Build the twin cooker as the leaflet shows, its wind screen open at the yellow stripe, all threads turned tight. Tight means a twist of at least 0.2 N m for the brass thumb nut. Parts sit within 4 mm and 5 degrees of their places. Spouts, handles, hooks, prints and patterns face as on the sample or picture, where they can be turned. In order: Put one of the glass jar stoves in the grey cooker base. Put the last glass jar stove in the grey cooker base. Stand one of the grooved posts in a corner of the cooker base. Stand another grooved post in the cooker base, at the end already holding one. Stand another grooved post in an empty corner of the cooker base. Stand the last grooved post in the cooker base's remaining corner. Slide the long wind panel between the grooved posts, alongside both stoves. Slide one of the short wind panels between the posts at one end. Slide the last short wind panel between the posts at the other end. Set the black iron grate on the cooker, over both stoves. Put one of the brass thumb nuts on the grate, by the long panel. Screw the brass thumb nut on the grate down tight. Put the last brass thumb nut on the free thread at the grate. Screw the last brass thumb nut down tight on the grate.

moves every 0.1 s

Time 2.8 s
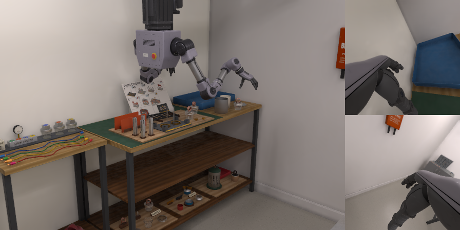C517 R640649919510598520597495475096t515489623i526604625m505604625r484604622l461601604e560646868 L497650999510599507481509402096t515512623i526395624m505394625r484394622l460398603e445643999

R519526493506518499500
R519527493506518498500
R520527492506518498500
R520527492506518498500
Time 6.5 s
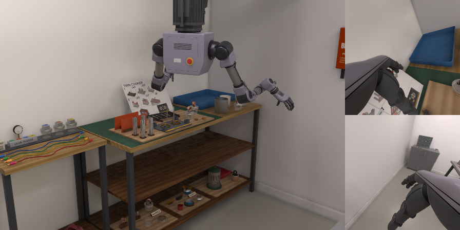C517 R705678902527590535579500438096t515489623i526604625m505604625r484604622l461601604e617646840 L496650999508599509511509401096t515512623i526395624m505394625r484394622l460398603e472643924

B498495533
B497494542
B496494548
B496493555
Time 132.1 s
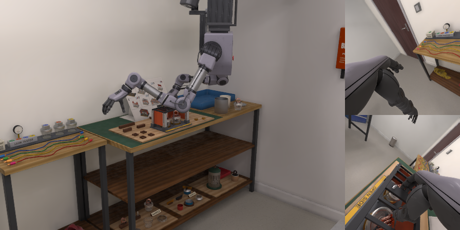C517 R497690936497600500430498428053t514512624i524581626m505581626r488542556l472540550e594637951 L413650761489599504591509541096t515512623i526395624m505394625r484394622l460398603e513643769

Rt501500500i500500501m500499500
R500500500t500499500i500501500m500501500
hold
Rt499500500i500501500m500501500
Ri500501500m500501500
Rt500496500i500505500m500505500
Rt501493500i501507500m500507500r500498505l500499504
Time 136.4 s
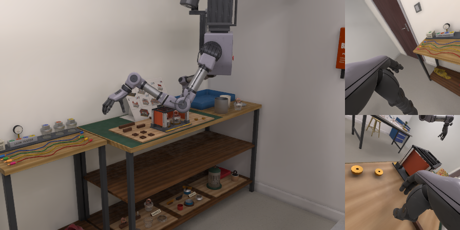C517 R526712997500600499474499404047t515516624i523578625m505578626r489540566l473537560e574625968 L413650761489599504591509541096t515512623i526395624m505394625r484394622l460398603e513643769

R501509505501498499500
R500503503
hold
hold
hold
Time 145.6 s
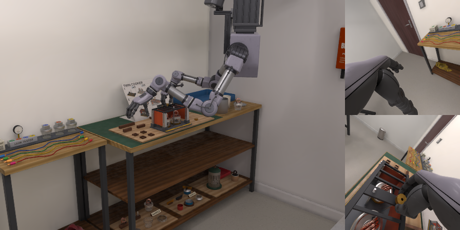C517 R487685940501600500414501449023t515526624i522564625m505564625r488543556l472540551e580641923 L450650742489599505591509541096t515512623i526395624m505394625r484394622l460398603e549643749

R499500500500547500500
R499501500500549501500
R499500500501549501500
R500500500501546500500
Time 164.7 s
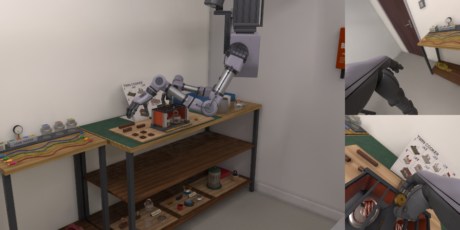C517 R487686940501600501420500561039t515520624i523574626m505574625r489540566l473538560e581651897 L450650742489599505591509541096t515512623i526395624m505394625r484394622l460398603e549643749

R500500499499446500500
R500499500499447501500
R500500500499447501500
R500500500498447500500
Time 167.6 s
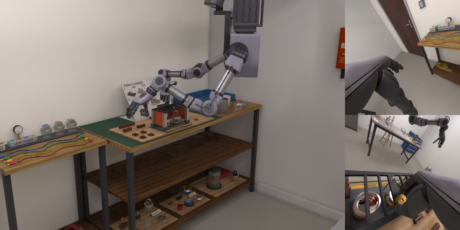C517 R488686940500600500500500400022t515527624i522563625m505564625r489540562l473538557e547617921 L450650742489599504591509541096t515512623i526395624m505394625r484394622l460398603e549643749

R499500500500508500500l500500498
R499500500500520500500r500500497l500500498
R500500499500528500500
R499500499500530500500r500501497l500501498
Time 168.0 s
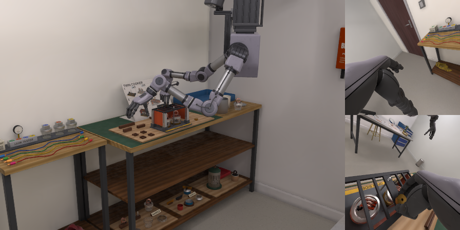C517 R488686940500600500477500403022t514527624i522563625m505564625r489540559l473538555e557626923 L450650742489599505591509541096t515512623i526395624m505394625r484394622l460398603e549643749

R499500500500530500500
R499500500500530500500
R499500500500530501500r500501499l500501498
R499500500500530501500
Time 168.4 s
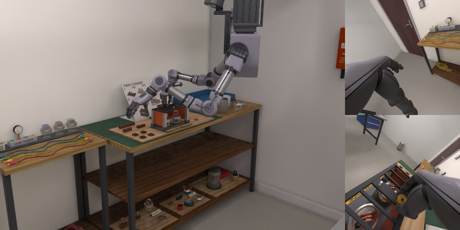C517 R488686940500600500437501422022t514527624i522563625m505564625r488542557l473539552e571636924 L450650742489599505591508541096t515512623i526395624m505394625r484394622l460398603e549643749

R499499500500523500500
hold
hold
R500500500500502501500
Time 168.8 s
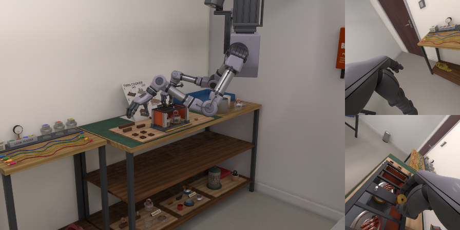C517 R488686940501600500423500436022t514527624i522563625m505564625r488542556l472540551e577639924 L450650742489599504591509541096t515512623i526395624m505394625r484394622l460398603e549643749

R499500500500511501500
R499500500500521500500t508541481r500501499l500501499
R499500500500525500500
R499500500500526500500
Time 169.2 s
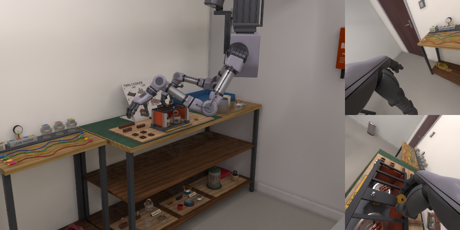C517 R487686940500600500409500458022t515527624i522563625m505564625r488543555l472540551e582642922 L450650742489599504591509541096t515512623i526395624m505394625r484394622l460398603e549643749

R500500500500526500500
R500500500500526500500
R500500500500526500500
R500500500500525500500
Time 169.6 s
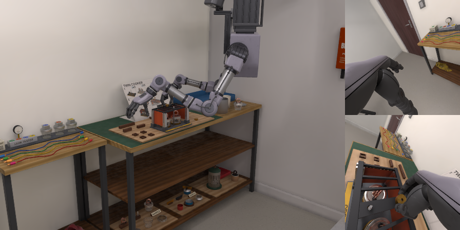C517 R487686940500600500400500495022t515527624i522563625m505564625r488543555l472541550e586647915 L450650742489599504591509541096t515512623i526395624m505394625r484394622l460398603e549643749

R500500500500516500500
hold
hold
hold
hold
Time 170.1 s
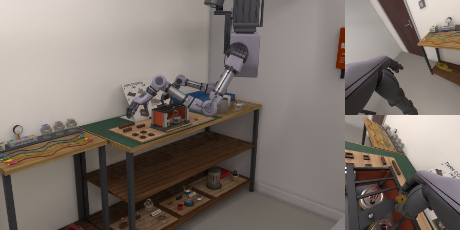C517 R487686940500600500400500509022t515527624i522563625m505564625r488543555l472541550e587648912 L450650742489599504591509541096t515512623i526395624m505394625r484394622l460398603e549643749

hold
R501500500
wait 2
R501500501500510499500
R501500501500521499500
R501500500501525500500
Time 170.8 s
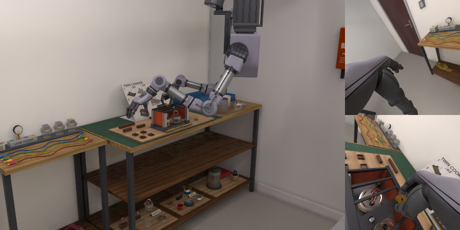C517 R487686940500600499403500523022t516527624i522563625m505564625r488543555l472541550e586649909 L449650742489599504591509541096t515512623i526395624m505394625r484394622l460398603e549643749

R501500500501525500500
R501500500500525500500
R501500501500525499500
R501500501500526499500
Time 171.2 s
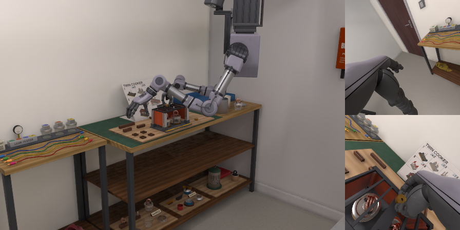C517 R487686941500600499417500556022t516527624i522564625m505564625r488543555l472541550e583651901 L450650742489599504591509541096t515512623i526395624m505394625r484394622l460398603e549643749

R501500500501526499500
R501500500501525500500
R501500500501523500500
R501500500500515499500
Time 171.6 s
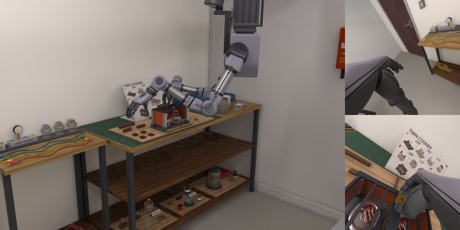C517 R487686941499600500443499582022t516527624i522564625m505564625r488543555l472541550e578650894 L449650742489599504591509541096t515512623i526395624m505394625r484394622l460398603e549643749

hold
hold
R501500500500512500500
R501500501500525500500t504540481m500480491
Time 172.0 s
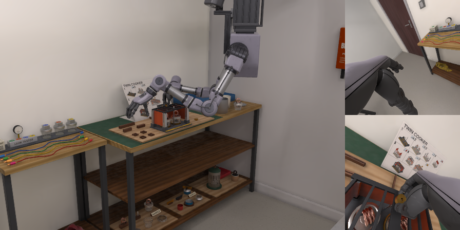C517 R487686941500600500452500588022t516527624i522564625m505564625r488543555l472541550e576650893 L450650742489599504591509541096t515512623i526395624m505394625r484394622l460398603e549643749

R501500501500531499500
R501500501500531499500
R501500501500530499500
R501500500500531500500
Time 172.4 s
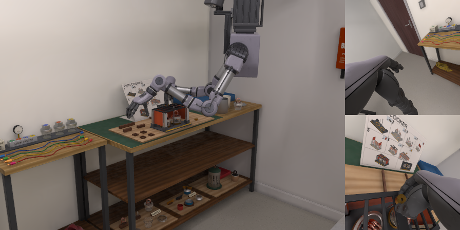C517 R487686941500600500495500600022t515527624i522563625m505564625r488543555l472541550e566645890 L449650742488599504591509541096t515512623i526395624m505394625r484394622l460398603e549643749

R502500500500531500500
R502500500500529499500
R502500500500518499500
R502500500500507499500
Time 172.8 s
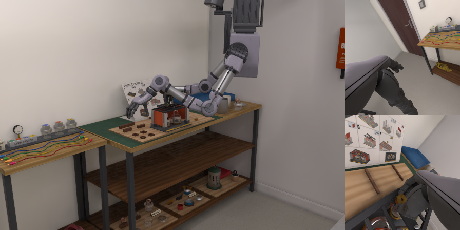C517 R487686941500600500533500595022t514527624i522563625m505564625r488543555l472541550e557639890 L449650742488599504591509541096t515512623i526395624m505394625r484394622l460398603e549643749

hold
hold
R502500500500510500500
R502500500500520500500
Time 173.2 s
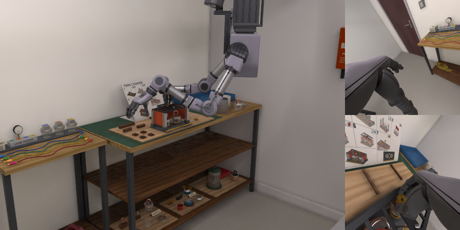C517 R487686941500600501539499592022t514527624i522563625m505564625r488543555l472541550e555638890 L449650742489599504591509541096t515512623i526395624m505394625r484394622l460398603e549643749

R502500500499525500500
R503500500499525500500
R503500500499526499500
R503500500499526499500t508541481m500480490
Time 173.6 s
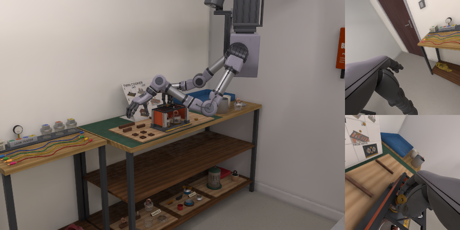C517 R487686941500600501569500572022t513527624i522563625m505564625r488543555l472541550e545629893 L449650742488599504591509541096t515512623i526395624m505394625r484394622l460398603e549643749

R502500500499526500500
R503500499499524500500
R503500499499516499500t511541480
hold
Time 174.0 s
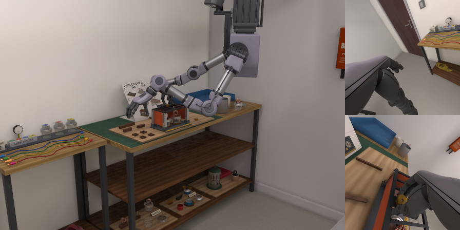C517 R487686942500600501588500547022t511526624i522562625m505564625r488543555l472541550e536616897 L449650742488599505591509541096t515512623i526395624m505394625r484394622l460398603e549643749

hold
hold
R502499498t508532488i499484494m500485493
R502498498t503512497i500495498m500495498
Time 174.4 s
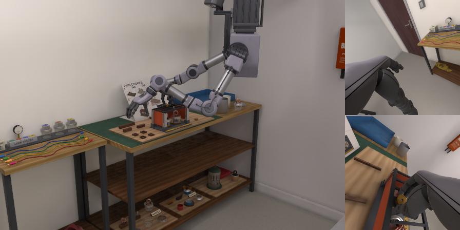C517 R487686942500600500588500547022t512526624i522562625m505564625r488543555l472541550e536615897 L449650742488599504591509541096t515512623i526395624m505394625r484394622l460398603e549643749

Rt499500500i500501500m500501500
Rt500500499
Rt500501499m500502500
Rt500501500i500501500m500502500
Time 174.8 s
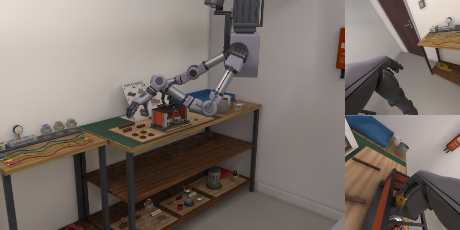C517 R488685941501600500589499546027t512522624i522564625m505565625r488543555l472541550e536616897 L450650742489599504591509541096t515512623i526395624m505394625r484394622l460398603e549643749

Rt500499500i500502500m500503500
R499500500500497501500t501497500i501507500m500506500r500499503l500499503
R499501501500484501500t502495500i501510500m500508501r500497506l500499504
R499501500500469500500t502497500i501507500m500506500r500498507l500499504
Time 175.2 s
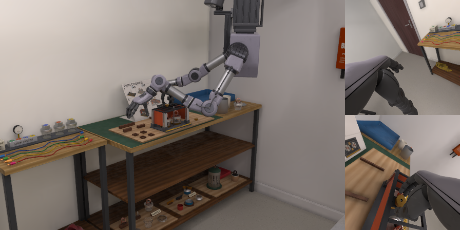C517 R487685941500600500580500560039t514519624i523573626m505573625r488541560l472540554e539621896 L449650742489599504591509541096t515512623i526395624m505394625r484394622l460398603e549643749

R500501499500460500500t502500500r500499506l500499504
R499501499500456500500r500500504l500499504
R500501500500454500500r500500503l500499504
R500500500500454500500
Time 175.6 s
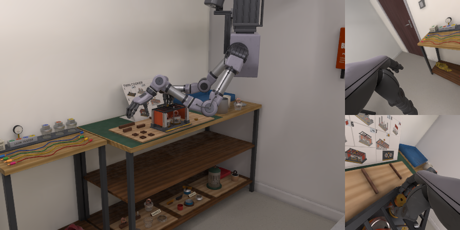C517 R487686941501600499529500596040t515519624i523574626m505574625r489540565l473538559e555638891 L450650742489599504591508541096t515512623i526395624m505394625r484394622l460398603e549643749

R500499500501468501500l500499501
R500500500501486501500
R499500500500497500500
hold
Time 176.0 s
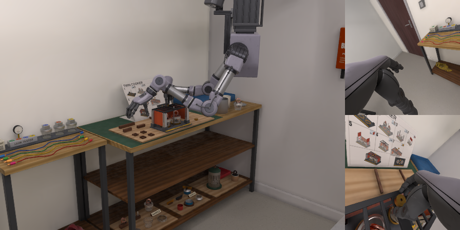C517 R487685941500600500508500600040t515519624i523574626m505574625r489541566l473537559e563643890 L450650742489599504591509541096t515512623i526395624m505394625r484394622l460398603e549643749

hold
R500501500i500499500
R500502500t500504500i500495500m500496500
R500502500i499494500
Rt500504500i499494500m500496500
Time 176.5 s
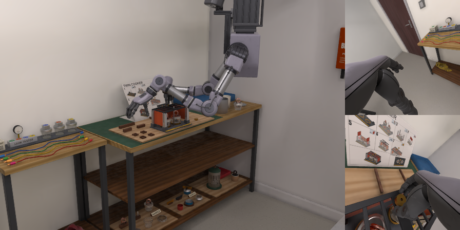C517 R487686941500600500508500600033t515522624i523570626m505571625r489541566l473537559e563643890 L450650742489599504591509541096t515512623i526395624m505394625r484394622l460398603e549643749

Rt500504500i499494500m500496500
Ri499494500m500496500
Rt500499500i500496500m500496500
Ri500499499m500496500
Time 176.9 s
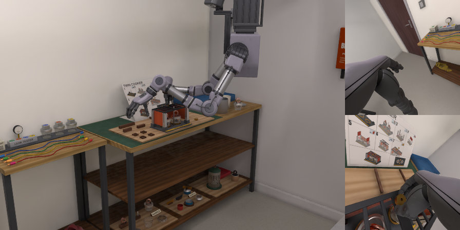C517 R487686941500600500508500600028t515523624i522566626m505565625r489541566l473537559e563643890 L450650742489599504591509541096t515512623i526395624m505394625r484394622l460398603e549643749

Rm500496500
Rm500495500
Rt501508499i500495499m500497499
R500500499500501500500t502525493i499487496m500490495r500500498l500500498
R500500499500507500500t504538485i498480493m500483491r500500497
R500500500500514500500t505540482i498478492m500481490r500500497l500500497
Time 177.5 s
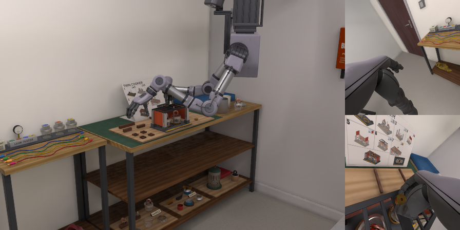C517 R487686941500600500512500599023t514526624i522565625m505563625r489541564l473537558e562643890 L450650742489599504591509541096t515512623i526395624m505394625r484394622l460398603e549643749

R500499500500518500500t505535486i498480493m500483492r500500497
R501499500500517500500t508539483i498479492m500481491r500500497l500500498
R501500500500512500500t509539482m500481490r500500497l500500498
Rt511540482r500501497l500500498
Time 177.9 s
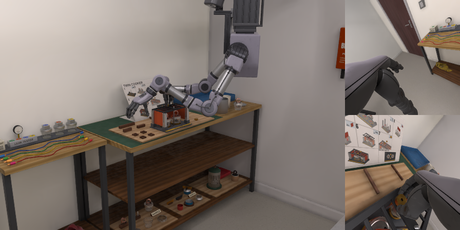C517 R487686941500600500534500594022t510526624i522563625m505564625r489541560l473537555e556639890 L449650742488599504591509541096t515512623i526395624m505394625r484394622l460398603e549643749

Rm500480490r500501497l500501498
hold
R501500500500502500500t513539482r500501498l500501498
R501500500500510500500
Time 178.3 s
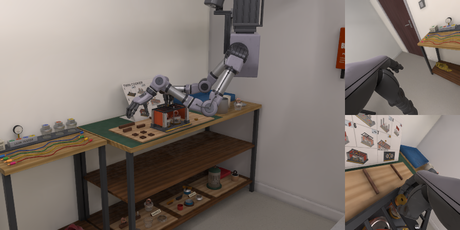C517 R487686941500600500535500594022t510526624i522563625m505564625r488542557l473539553e556639890 L450650742489599504591509541096t515512623i526395624m505394625r484394622l460398603e549643749

R501500500500517500500
R501499500500513500500t514539482r500501499l500501499
hold
hold
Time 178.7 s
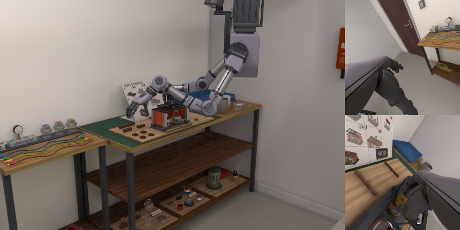C517 R487686941500600500549500587022t513526624i522563625m505564625r488543555l472540551e552636891 L449650742489599504591509541096t515512623i526395624m505394625r484394622l460398603e549643749

R501499500t509531489i499484494m500485493
R501498500t503511497i500495498m500495498
Rt499500500i500501500m500501500
Rt499500500
Rt500500499
Rt501500500i500501500m500501500
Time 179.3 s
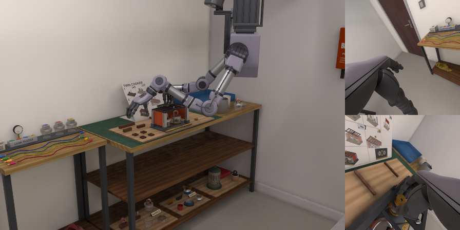C517 R487686941500600500549500587027t512523624i522565625m505565625r488543555l472540551e552635891 L450650742489599504591509541096t515512623i526395624m505394625r484394622l460398603e549643749

Rt501498500i500502500m500503500
Rt501495500i501507500m500506500r500498503l500499503
Rt502494500i501509500m500508500r500499505l500499504
Rt502497500i501506500r500499505l500499505
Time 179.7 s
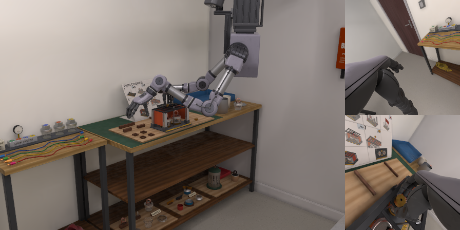C517 R487686941500600500549500587040t514518624i523573625m505573625r488542559l473539554e552635891 L450650742489599504591509541096t515512623i526395624m505394625r484394622l460398603e549643749

R500499500t502501500i500501500m500502500r500499506l500499505
R500496500t501499500i500502500m500503500r500499505l500499504
R500490500t500497500i500504500m500504500r500499504
R501481501l500500501
